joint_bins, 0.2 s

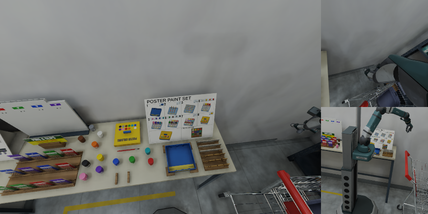R joints -42 22 86 40 8, 503 421 371, -12 1 -99, 81 58 -9, 0, tips 46 54 115, 20 46 120, 5 40 64. Torso joints 729. Base. Head 83 52. Camera -51 248 825, 8 62 -78, 99 -12 0

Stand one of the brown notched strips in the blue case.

114 130 133 127 139 0 128 128 128 128 128 128 128 128 128 128 128 128 128 128 128
